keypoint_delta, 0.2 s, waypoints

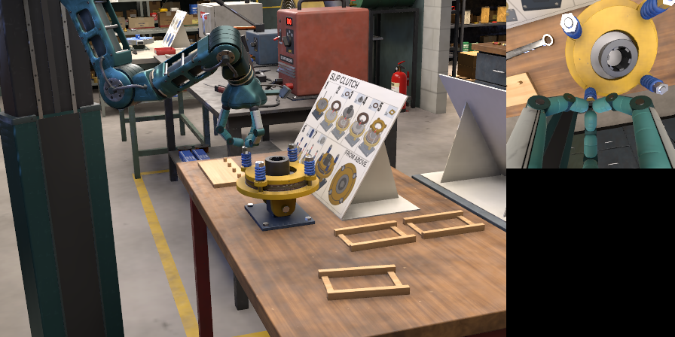R -29 374 1395, 0 100 -1, -46 -1 -89, 9, tips 0 -13 137, 11 6 137, -11 6 136. Base. Camera 529, -1 29 96, 100 4 0

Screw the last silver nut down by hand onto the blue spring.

R500509499499500508502500497t500500500i500500500m500500500
